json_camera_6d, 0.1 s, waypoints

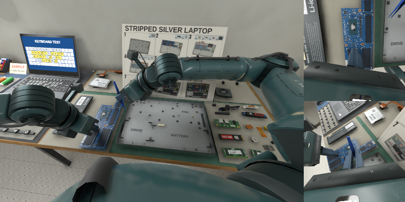R -111 -17 430, -73 30 62, 39 -57 73, 8. L -203 95 421, 13 42 90, 93 26 -26, 0. Base. Head -20 46. Camera 398, 0 -70 -72
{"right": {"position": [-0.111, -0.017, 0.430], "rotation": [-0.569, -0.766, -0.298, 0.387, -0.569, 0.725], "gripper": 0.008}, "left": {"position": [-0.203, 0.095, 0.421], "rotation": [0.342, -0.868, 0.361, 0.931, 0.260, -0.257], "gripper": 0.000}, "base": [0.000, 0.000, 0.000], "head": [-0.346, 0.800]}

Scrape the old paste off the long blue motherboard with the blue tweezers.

{"right": {"position": [-0.171, -0.016, 0.425], "rotation": [-0.531, -0.642, -0.553, 0.078, -0.687, 0.722], "gripper": 0.000}, "left": {"position": [-0.203, 0.099, 0.426], "rotation": [0.332, -0.868, 0.371, 0.935, 0.251, -0.250], "gripper": 0.000}, "base": [0.000, 0.000, 0.000], "head": [-0.347, 0.796]}
